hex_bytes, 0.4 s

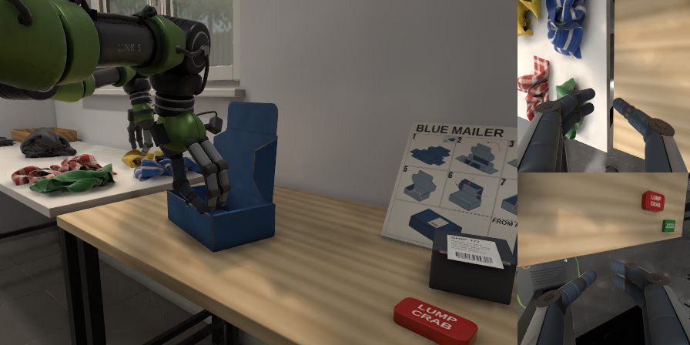R -79 162 548, 38 90 -21, 68 -43 -60, 20, tips 0 -19 146, 12 18 147, -12 18 147. L -362 163 1118, -21 90 38, 62 42 -66, 25, tips 0 22 146, 12 -21 147, -12 -21 147. Base. Camera 330, 0 21 98, 100 -1 0

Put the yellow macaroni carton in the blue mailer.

7FF81781080B7FF800D7E8008008008008008008008008008038137EB80A7FE802CBD800800800800800800800800800758A66704
